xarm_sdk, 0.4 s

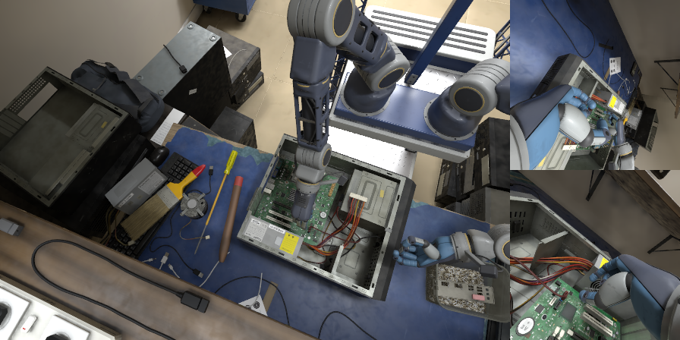R 666 -188 110, 18 22 -96, 98 -10 16, 12, tips 13 22 104, 13 57 105, 5 36 62, -8 34 56. L 681 22 241, 4 -99 11, -49 7 87, 15, tips 14 -20 90, 14 -59 91, 5 -37 63, -8 -34 56. Camera 853 -217 959, -31 -19 -93, -36 93 -7
right.set_servo_cartesian([666.4, -188.1, 110.4, 170.5, -13.3, 86.3])
right.set_gripper_position(132)
right.move_thumb(12.6, 21.6, 104.3)
right.move_index(12.9, 56.8, 105.3)
right.move_middle(5.3, 36.4, 62.2)
right.move_ring(-8.3, 33.6, 55.5)
left.set_servo_cartesian([680.7, 22.1, 240.8, 82.9, -28.6, 5.9])
left.set_gripper_position(162)
left.move_thumb(14.0, -19.9, 90.4)
left.move_index(14.0, -58.9, 91.5)
left.move_middle(5.5, -36.8, 62.8)
left.move_ring(-8.3, -33.7, 55.5)

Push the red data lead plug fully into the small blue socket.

right.set_servo_cartesian([666.2, -193.8, 169.0, 158.4, -4.1, 83.5])
right.set_gripper_position(129)
right.move_thumb(12.8, 21.4, 104.3)
right.move_index(12.8, 56.4, 105.2)
right.move_middle(5.2, 36.2, 61.8)
right.move_ring(-8.3, 33.5, 55.1)
left.set_servo_cartesian([680.7, 21.9, 240.7, 83.0, -28.6, 5.9])
left.set_gripper_position(163)
left.move_thumb(13.5, -20.0, 90.3)
left.move_index(14.0, -58.7, 91.6)
left.move_middle(5.5, -36.8, 62.7)
left.move_ring(-8.4, -33.3, 55.3)
